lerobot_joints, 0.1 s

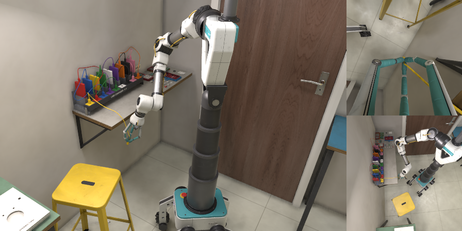R joints 42 48 -112 100 9 -54 132, 416 -248 678, 33 -10 -94, 76 -55 33, 2, tips 0 -7 200, 5 3 200, -8 4 200. Torso joints 512. Base. Camera 324 1204 1737, -10 -85 -52, -100 9 4
{"j1.pos": 42.4, "j2.pos": 47.9, "j3.pos": -111.6, "j4.pos": 99.7, "j5.pos": 9.4, "j6.pos": -54.4, "j7.pos": 132.0, "grip.pos": 1, "thumb_x.pos": 0.0, "thumb_y.pos": -6.8, "thumb_z.pos": 199.8, "index_x.pos": 5.2, "index_y.pos": 3.4, "index_z.pos": 200.2, "middle_x.pos": -7.5, "middle_y.pos": 4.4, "middle_z.pos": 199.8, "t1.pos": 512.2, "forward.pos": 0.0, "left.pos": 0.0, "turn_left.pos": 0.0}

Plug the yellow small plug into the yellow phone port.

{"j1.pos": 42.4, "j2.pos": 47.9, "j3.pos": -111.6, "j4.pos": 99.7, "j5.pos": 9.4, "j6.pos": -54.5, "j7.pos": 132.0, "grip.pos": 0, "thumb_x.pos": 0.0, "thumb_y.pos": 2.7, "thumb_z.pos": 196.7, "index_x.pos": -7.0, "index_y.pos": -3.8, "index_z.pos": 195.1, "middle_x.pos": 4.1, "middle_y.pos": -1.8, "middle_z.pos": 195.6, "t1.pos": 512.2, "forward.pos": 0.1, "left.pos": 0.0, "turn_left.pos": 0.0}
